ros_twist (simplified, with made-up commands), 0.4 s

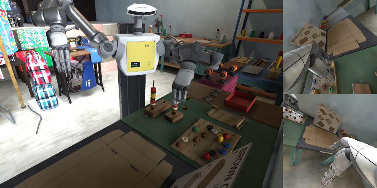R 424 -473 1079, 0 0 -100, 100 0 0, 104, tips 9 -10 133, 25 112 135, 7 113 135, -11 113 131. L 700 -45 953, 1 0 -100, -71 71 -1, 13, tips 16 -31 122, 18 -72 123, 7 -47 76, -11 -43 68. Base. Camera 1236 -409 1305, -84 31 -44, 34 94 1

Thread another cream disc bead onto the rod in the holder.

right_twist: {linear: {x: 0.000, y: 0.000, z: 0.000}, angular: {x: 0.00, y: 0.00, z: 0.00}}
right_gripper: {position: 0.104}
right_thumb: {thumb_x: 0.000, thumb_y: 0.000, thumb_z: 0.000}
right_index: {index_x: 0.000, index_y: 0.000, index_z: 0.000}
right_middle: {middle_x: 0.000, middle_y: 0.000, middle_z: 0.000}
right_ring: {ring_x: 0.000, ring_y: 0.000, ring_z: 0.000}
left_twist: {linear: {x: -0.174, y: -0.042, z: 0.122}, angular: {x: 0.00, y: 0.02, z: 0.09}}
left_gripper: {position: 0.010}
left_thumb: {thumb_x: 0.000, thumb_y: 0.000, thumb_z: 0.000}
left_index: {index_x: 0.000, index_y: 0.000, index_z: 0.000}
left_middle: {middle_x: 0.000, middle_y: 0.000, middle_z: 0.000}
left_ring: {ring_x: 0.000, ring_y: 0.000, ring_z: 0.000}
cmd_vel: {linear: {x: 0.000, y: 0.000}, angular: {z: 0.000}}
